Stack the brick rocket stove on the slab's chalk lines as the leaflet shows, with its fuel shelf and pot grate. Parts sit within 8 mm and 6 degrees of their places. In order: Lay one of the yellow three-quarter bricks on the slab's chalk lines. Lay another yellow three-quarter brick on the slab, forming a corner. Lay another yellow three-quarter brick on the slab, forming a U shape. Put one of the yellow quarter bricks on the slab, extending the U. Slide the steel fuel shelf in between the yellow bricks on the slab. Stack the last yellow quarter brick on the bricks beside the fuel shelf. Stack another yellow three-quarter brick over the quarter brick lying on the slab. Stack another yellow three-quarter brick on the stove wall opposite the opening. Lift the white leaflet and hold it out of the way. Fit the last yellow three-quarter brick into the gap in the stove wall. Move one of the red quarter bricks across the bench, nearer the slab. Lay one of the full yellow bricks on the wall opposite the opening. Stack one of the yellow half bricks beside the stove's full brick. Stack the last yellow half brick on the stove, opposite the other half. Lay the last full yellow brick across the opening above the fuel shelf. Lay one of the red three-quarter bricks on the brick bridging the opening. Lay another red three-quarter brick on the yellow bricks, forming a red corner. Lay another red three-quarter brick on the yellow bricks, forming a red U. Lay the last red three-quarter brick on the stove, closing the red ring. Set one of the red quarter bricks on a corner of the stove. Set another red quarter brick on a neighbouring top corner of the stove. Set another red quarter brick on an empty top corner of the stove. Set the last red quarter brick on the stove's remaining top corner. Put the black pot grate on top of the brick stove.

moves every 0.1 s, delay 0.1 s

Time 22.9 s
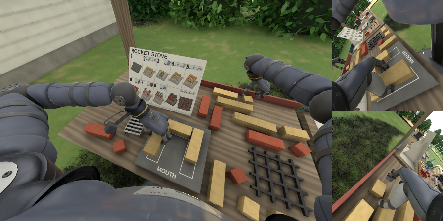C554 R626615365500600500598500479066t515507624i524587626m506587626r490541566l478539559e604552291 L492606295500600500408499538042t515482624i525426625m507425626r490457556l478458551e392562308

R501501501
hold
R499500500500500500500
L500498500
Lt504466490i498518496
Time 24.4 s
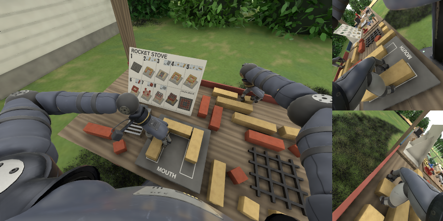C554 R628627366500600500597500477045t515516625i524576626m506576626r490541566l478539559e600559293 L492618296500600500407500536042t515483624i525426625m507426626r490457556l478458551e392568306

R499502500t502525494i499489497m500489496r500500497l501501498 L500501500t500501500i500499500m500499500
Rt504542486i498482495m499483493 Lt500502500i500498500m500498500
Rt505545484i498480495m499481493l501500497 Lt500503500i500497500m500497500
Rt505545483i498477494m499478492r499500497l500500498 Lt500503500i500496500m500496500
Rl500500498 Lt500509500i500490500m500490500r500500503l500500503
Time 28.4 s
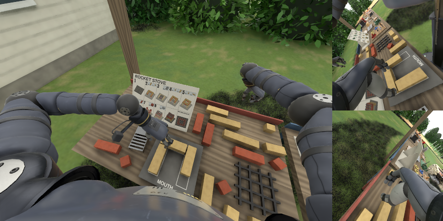C554 R628626366500600500597500477030t515525625i524569625m506569625r490540566l479539559e600559292 L492619295500600500407500536061t515492625i524415626m506415626r490460566l478461560e391568305

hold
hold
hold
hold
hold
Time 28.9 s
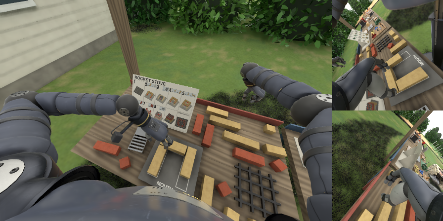C553 R628624367500600501597500477030t515525625i524569625m506569625r490540566l479539559e601559295 L492618296500600501407499537061t515492625i524415626m506415626r490460566l478461560e392568309

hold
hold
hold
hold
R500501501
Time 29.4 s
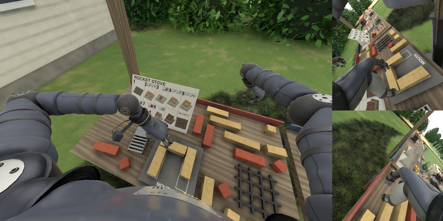C553 R628626367500600500597500477030t515525625i524569625m506569625r490540566l479539559e600559294 L492618296500600500407500537061t515492625i524415626m506415626r490460566l478461560e392568307

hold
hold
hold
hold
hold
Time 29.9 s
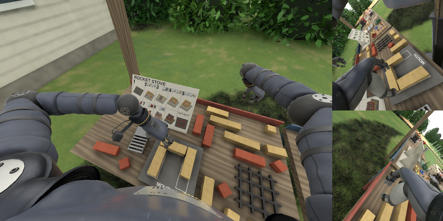C554 R628626366500600500597500477030t515525625i524569625m506569625r490540566l479539559e600559293 L492619295500600500407500536061t515492625i524415626m506415626r490460566l478461560e391568306

R500503501e500503500 L500504501e500503500
R500509501e500509500 L500509501e500509500
R500512500e500512500 L500511500e500512500
R500508499e500509500 L500508500e499510500
Le500503500
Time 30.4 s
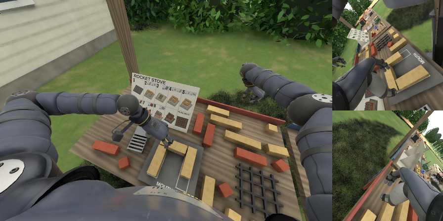C554 R628626366500600500597500477030t515525625i524569625m506569625r490540566l479539559e600559293 L492619296500600500407500537061t515492625i524415626m506415626r490460566l478461560e391568306

hold
R500500500
hold
hold
R503501498500497500500t500493500i500507500m500507500 Lt500508500i500492500m500492500
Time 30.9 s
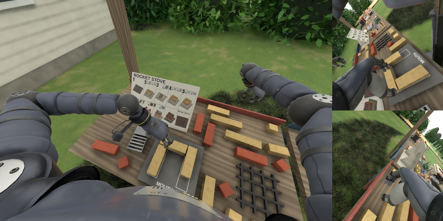C553 R628626366500600500597500477030t515525625i524569625m506569625r490540566l479539559e600559293 L492619296500600500407500536061t515492625i524415626m506415626r490460566l478461560e392568306

R508501494500493500500t500484500i500516500m500515500 L500500499t500516500i500484500m500484500
R515503488500488500500t500483500i500517500m500517500 Lt500520498i500481498m500480499
R521505484500482500500 Li500487498
R528508479500476500500
R533511476500471501500
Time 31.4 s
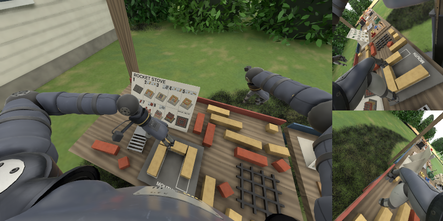C554 R634628362501600500600499495062t515508625i524586625m506586625r490540566l479539559e611558285 L492619296500600500407500537096t515510623i524396624m506396625r490460566l478461560e392568306

R535513474500469501500e538497454
R535514473500469500500e532497452
R534516473501469500500e526499456
R535519473501469500500
R535521474500469501500
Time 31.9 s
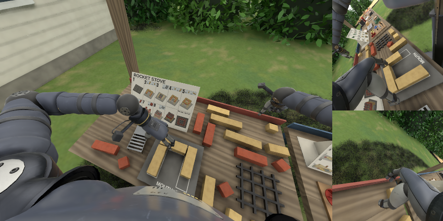C553 R652635348500600500586500551065t515507625i524587625m506587625r490540566l479539559e630556260 L492619296500600500407500536096t515512623i524394624m506394625r490460566l478461560e391568306

R533521475500470501500
R529518479501475500500
R524515483501480500500
R516510489500485499500
R510506493500490499500
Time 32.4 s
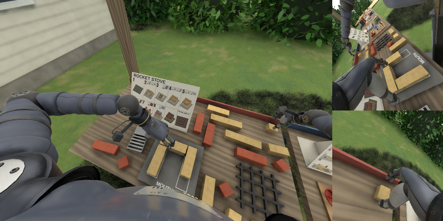C553 R669646335499600500551500586065t515507625i524587625m506587625r490540566l479539559e635561247 L492619296500600500407500536096t515512623i524394624m506394625r490460566l478461560e391568306

R505503497500495500500
hold
hold
R499500500
hold
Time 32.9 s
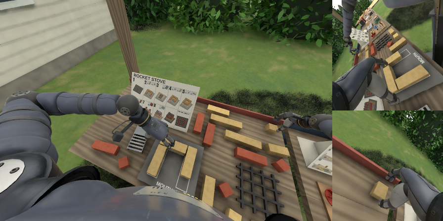C553 R672648333500600500543500591065t515507625i524587625m506587625r490540566l479539559e635563246 L492619296500600500407500537096t515512623i524394624m506394625r490460566l478461560e391568306

hold
hold
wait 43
R500506500
R500512500
R500517500
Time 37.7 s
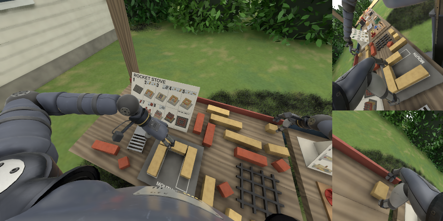C553 R672650333500600500543500590065t515507625i524587625m506587625r490540566l479539559e635563247 L492619296500600500407500537096t515512623i524394624m506394625r490460566l478461560e392568306

R501519500t500504500i500496500m500496500
R500518499t500512500i500488500m500488500
R500514500t500512500i500488500m500488500
R500508500t500511500i500488500m500488500
R500505499t500509500i500501500m500495500
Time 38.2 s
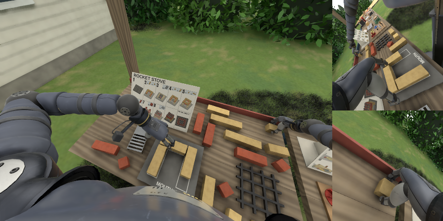C554 R672658333500600500543500590046t515516625i524577626m506577625r490540566l479539559e632569250 L492619296500600500407500537096t515512623i524394624m506394625r490460566l478461560e391568306

Rt501514498i499493499m500494499r500500499l500500499
Rt503531491i498486496m499487495r500500497l501500498
Rt504543483i498477494m499479492l501500497
Rt504542484r500500497
Rt504544483i498475494m499477492r500500497l501500497
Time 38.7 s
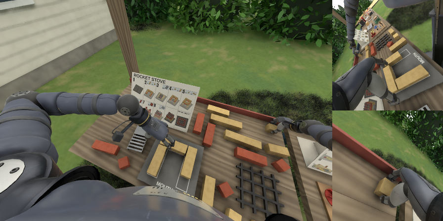C553 R672659333500600500543500590042t516519624i523575625m506575625r490540563l479539557e632570250 L492619296500600500407500536096t515512623i524394624m506394625r490460566l478461560e392568306

R499501500r500500497
Rr500500497l500500498
Rm500478492r500500497l500500498
Rt503543483l500501498
Rt503542484i498477494m500479493r500501498l500501498
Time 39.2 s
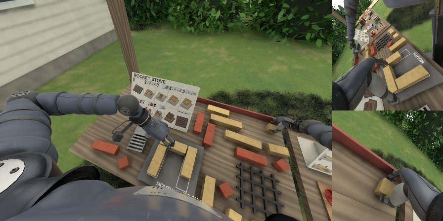C553 R672659333500600500543500590041t516519625i523575625m506575625r490540559l479539554e632570250 L492619296500600500407500537096t515512623i524394624m506394625r490460566l478461560e392568306

hold
Rt503540485m500480493r500501498l500501499
Ri499478494r500501499l500501499
Rt503539486
Rr499501499l500501499
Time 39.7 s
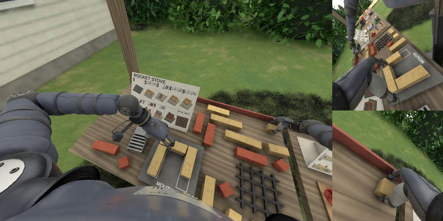C553 R672659333500600500543500590042t514518624i524575625m507575625r490541557l478541552e632570250 L492619296500600500407500537096t515512623i524394624m506394625r490460566l478461560e392568306

Ri498479495r499501499
hold
hold
R500497500 L501500502500498500500
R500490500t505539487i497480495m498481494r500501500 L501499505500495500500
R498478500e507481493 L501498509500489500500
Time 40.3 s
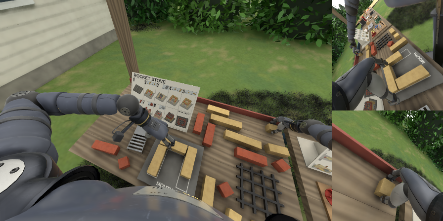C554 R672658333500600500542500591042t514518624i525574625m507575625r490542556l478542551e632570250 L492619296500600500406500534096t515512623i524394624m506394625r490460566l478461560e391568306

R493466499500498500500 L501498513500482500500
R483461496500494500500 L501497518500476500500
R471462494500491500500 L502496522500471500500
R457470492500486500500 L502497524501468500500
R445480490500482500500 L501498525501467500500
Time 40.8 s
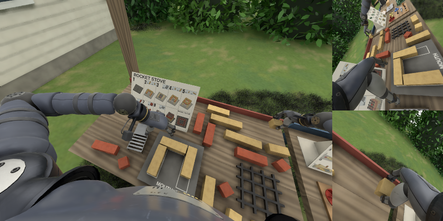C553 R662640332500600500533500595042t515518624i523575625m506575625r490543556l478542551e637558241 L493617306499600500400499492096t515512623i524394624m506394625r490460566l478461560e390568305

R437487489500479501500 L499498525500467500500
R433490488500478501500e502494482 L498498524500467499500
R432492488500478500500e502493488 L498498524500467500500
R432493488500477501500 L497499523500467500500
R432495488499477501500 L496500523500467500500
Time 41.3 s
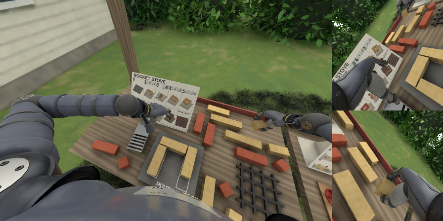C553 R631634326501600500498500600042t515518624i523575625m506575625r490543556l478542551e639554229 L493616318500600499420499440096t515512623i524394624m506394625r490460566l478461560e392572306

R432496488499478501500 L494500523500467500500e517507510
R432497487500478501500 L493501523501466501500e519508512
R432497487500477501500 L492501522501466501500e521507513
R433498488500477500500 L492502521500467500500e521509511
R433499488500478500500 L491502521500467500500e521509510
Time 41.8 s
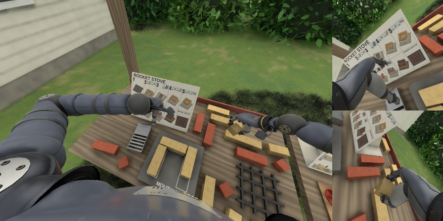C553 R590632318500600500452500588042t515518624i523575625m506575625r490543556l478542551e638554232 L489616332500600500479500402096t515512623i524394624m506394625r490460566l478461560e402576312

R433501487499478501500 L489502521500467501500
R433501487499478501500 L488503521500467501500
R433502488500478501500 L488504520500467500500e517501509
R434503488500478501500 L487504519500467500500e514488512
R439503489500480500500 L485504519500468500500e512480513
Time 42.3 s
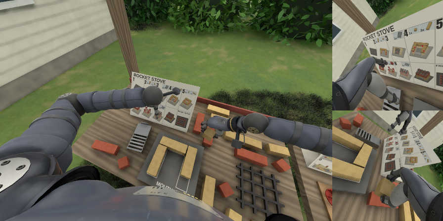C553 R553633312500600500420500560042t515518624i523575625m506575625r490543556l478542551e634557251 L483618344501600499541499409096t515512623i524394624m506394625r490460566l478461560e412580316

R448503490500484500500 L484504519500468500500e510472514
R462502493500488501500 L483504519500467500500e510470513
R476501495500492501500 L482504518500467500500e510475510
R488500497500496500500 L484504515500470500500e508483507
R496500499500498500500 L486503513500475500500e507489505
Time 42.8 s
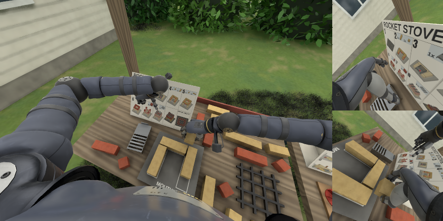C554 R531635307500600500408500539042t515518624i523575625m506575625r490543556l478542551e624561270 L474621354501600500587499450096t515512623i524394624m506394625r490460566l478461560e418567323

R499499500 L489503510500482500500e505494503
L493502506500488500500e504497502
L497501503500494500500e502498501
L499500501500498500500
hold
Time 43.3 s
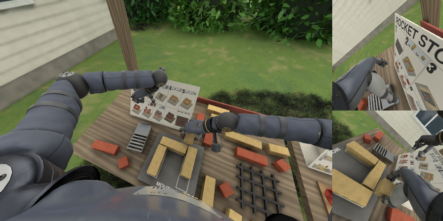C554 R531634307500600500407500538042t515518624i523575625m506575625r490543556l478542551e623561271 L469622358501600500597499474096t515512623i524394624m506394625r490460566l478461560e420563324

hold
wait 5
B498500500
B488500500
B474500500
B461500500
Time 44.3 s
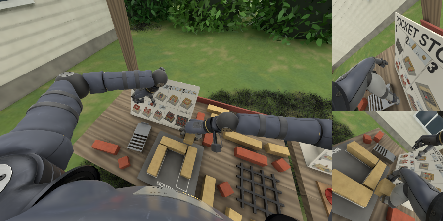C554 R530635307500600499407500538042t515518624i523575625m506575625r490543556l478542551e623560270 L469622358501600499597499474096t515512623i524394624m506394625r490460566l478461560e420563323

B451500500
B444500500
B441500500
B443500500
B448500500
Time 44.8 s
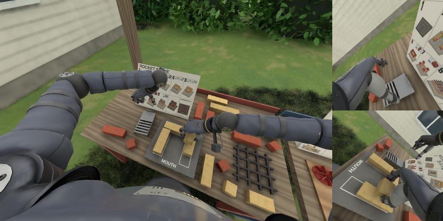C553 R531634308500600500407500538042t515518624i523575625m506575625r490543556l478542551e623561272 L470622359501600500597499474096t515512623i524394624m506394625r490460566l478461560e420563325

B456500501
B467500501
B481500500
hold
hold
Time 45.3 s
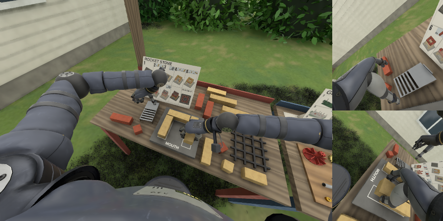C553 R531634308500600500407500538042t515518624i523575625m506575625r490543556l478542551e624561273 L470621359501600501597499474096t515512623i524394624m506394625r490460566l478461560e420563326

hold
hold
hold
hold
hold
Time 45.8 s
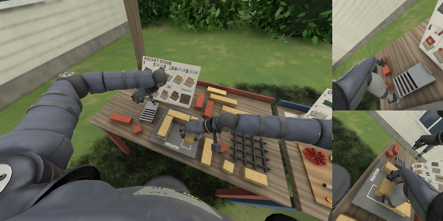C553 R531634308500600500407500538042t515518624i523575625m506575625r490543556l478542551e623561271 L469622358501600500597499474096t515512623i524394624m506394625r490460566l478461560e420563325

hold
hold
hold
hold
hold
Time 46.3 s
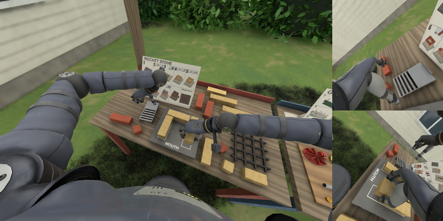C554 R531635307500600500407500538042t515518624i523575625m506575625r490543556l478542551e623561271 L469622358501600500597499474096t515512623i524394624m506394625r490460566l478461560e420563324

hold
hold
hold
hold
hold
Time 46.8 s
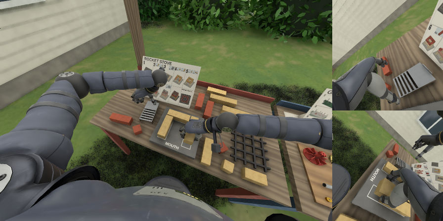C554 R531635307500600500407500538042t515518624i523575625m506575625r490543556l478542551e623561271 L469622358501600500597499474096t515512623i524394624m506394625r490460566l478461560e420563324

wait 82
Rt503539486i498479494m500480493
hold
hold
hold
hold
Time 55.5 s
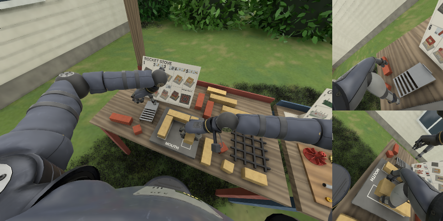C554 R531635308500600500407500538042t514518624i523575625m507575625r490543556l478542551e623561271 L469622358501600500597499474096t515512623i524394624m506394625r490460566l478461560e420563324

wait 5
R501501501
R501503502
R501507501
R500511500t505540486i498479495
R500517500
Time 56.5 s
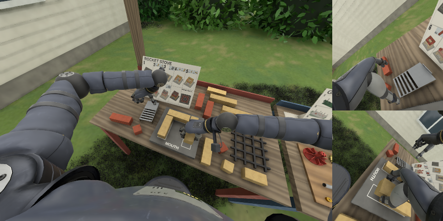C554 R531636308500600500407500538042t514518624i523574625m507575625r490543556l478542551e623561271 L469622358501600500597499474096t515512623i524394624m506394625r490460566l478461560e420563324

R500521500
R500522500
R500520500
R500516500
R500512499t503530491i499484496m499485495
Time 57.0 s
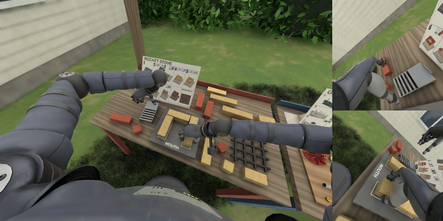C554 R531647308500600499407500538042t515518624i523575625m507575625r490543556l478542551e621568272 L469622358501600500597499474096t515512623i524394624m506394625r490460566l478461560e420563324

R500507500t501511498i500494499m500495499
Rt500499500i500501500m500501500
R500500500t500498500i500503500m500502500
Rt500498500i500504500m500504500
Rt500497500i500504500m500504500
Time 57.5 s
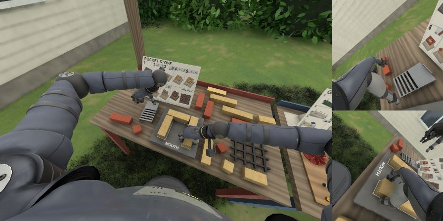C553 R531651308500600500407500538046t515515624i523576625m506576625r490543556l478542551e620570272 L469622358501600500597499474096t515512623i524394624m506394625r490460566l478461560e420563324

Rt500490499i500509500m500510500r500499502l500499504
Rt500492500i500506500m500506500r500498506l500499503
Rt500496500r500499504l501498506
Rr500499503l500500503
Rt500502500r500500502l500500503
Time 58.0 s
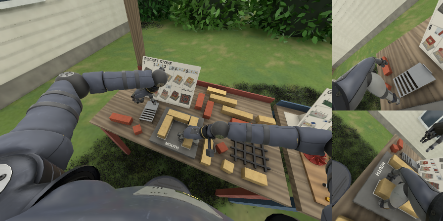C553 R531651308500600500407500538063t515507624i523585625m506585625r490541561l478540554e620570272 L469622358501600500597499474096t515512623i524394624m506394625r490460566l478461560e420563324

Rl500500502
Rr500500502
Rr500500502
Rr500500502l501500501
Rr500500502
hold
Rl500499501
Rr500499501
hold
R500498500 L500502501
R500493499 L501508504e504496502
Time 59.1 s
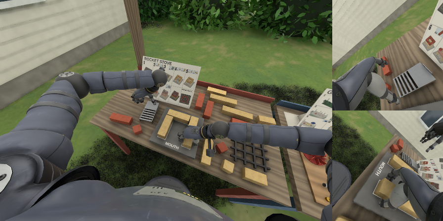C554 R531651308500600500407500538061t514508624i523585625m506585625r490540566l478539560e620570272 L469622358501600500597499474096t515512623i524394624m506394625r490460566l478461560e420563324

R501486499 L502516508e508492504
R503479498 L504528515e514495505
R508475495t501498500i500503500m500503500 L505538521e519508504
R517474490500501500500 L504542522e520517502
R527477484500503500500i500502500m500502500 L504539519e520519501
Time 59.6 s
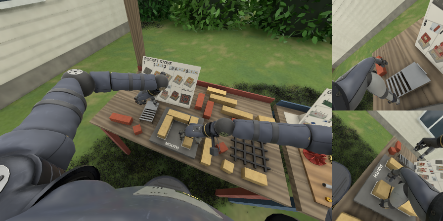C553 R533642307500600500407500538062t515508624i523585625m506585625r490540566l478539560e623565270 L471634365501600500597499474096t515512623i524394624m506394625r490460566l478461560e426563326

R538486477500504500500t500499500 L503528513e514513500
R546496472499504500500 L502516507e509509500
R550504469499504500500 L501506503
R551510469500504500500
R550516469500504500500
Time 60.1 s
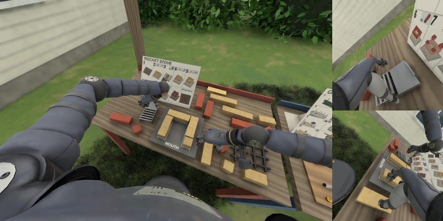C553 R554636294500600500410500544066t515507624i524587625m506587625r490540566l478539560e636557243 L472647372500600500597499474096t515512623i524394624m506394625r490460566l478461560e433569326

R547519471499504500500
R540519476499503499500
R531516482500502499500
R521511488
R513507493500501500500
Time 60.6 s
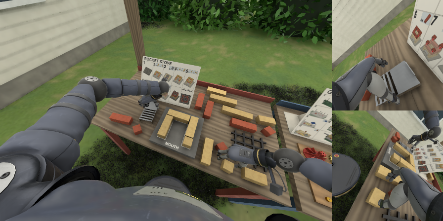C553 R578645280500600500414500550066t515506624i524587625m506587625r490540566l478539560e638555216 L472647372501600500597499474096t515512623i524394624m506394625r490460566l478461560e433569327

R506503497 L500500500
hold
hold
hold
hold
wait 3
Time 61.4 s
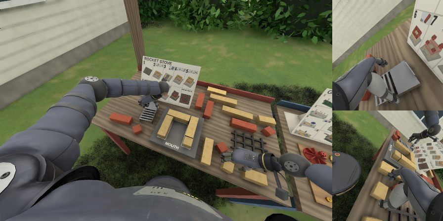C553 R581647278500600500414500551066t515506624i524587625m506587625r490540566l478539560e638554213 L472647372501600500597499474096t515512623i524394624m506394625r490460566l478461560e433569326

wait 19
L500505500
L500510500
L500515500
L500517500t500490501i500508501m500505500
L500515500i500515501m500513500
